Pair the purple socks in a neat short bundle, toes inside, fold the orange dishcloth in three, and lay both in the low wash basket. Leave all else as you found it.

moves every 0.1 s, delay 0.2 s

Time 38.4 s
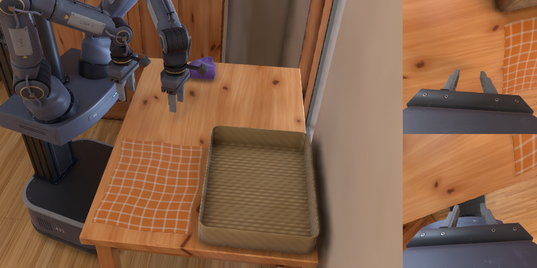C541 R444716547500600500461500408050e385615518 L486715530500600499462499407049e460635600

hold
hold
hold
hold
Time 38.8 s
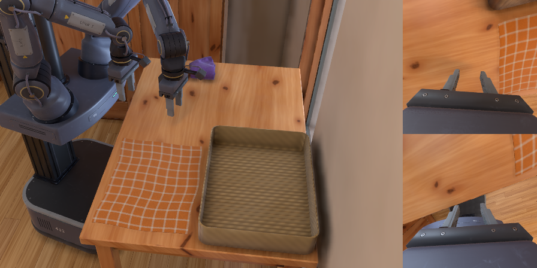C541 R444716547500600500461500408050e385615518 L485716528500600500461500408049e460636600

hold
hold
L500499501
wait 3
B500498501
B501492503
B503483506
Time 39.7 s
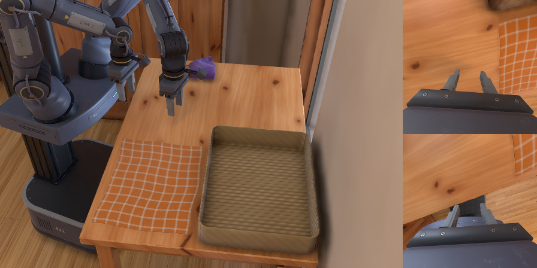C541 R444716547500600500461500408050e385615518 L485716528500600499461500408049e460636600

B505473509
L499500499 B507465512
R499499499500500500500 B509458515
B510450518
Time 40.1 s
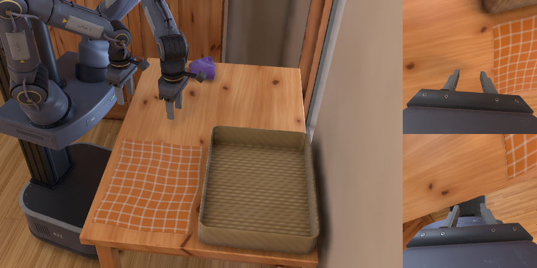C541 R443716539500600500463500407050e385615508 L485716521500600499463499407049e457636591

B511443520
B512439522
L499499500 B513436523
B514433524
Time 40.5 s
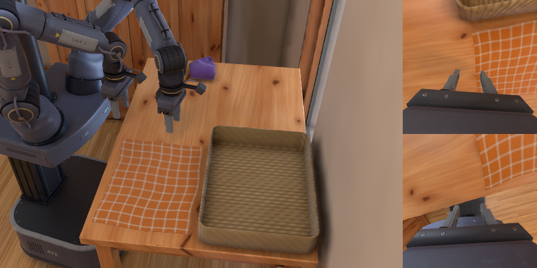C541 R442715519500600500469500405050e386615485 L484716503500600499469499405049e453636573

R499500500 B514430525
B514430525
B514432524
B514434524
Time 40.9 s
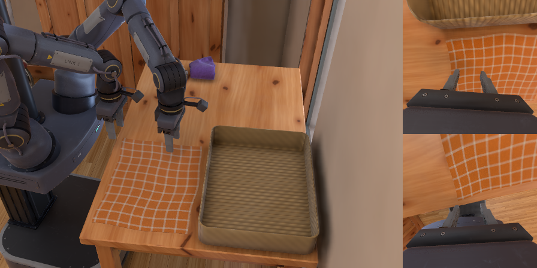C541 R442716495500600500476500403050e388615457 L486716482500600500476500403049e449636549

B513436523
B512442521
B511447519
B509454516
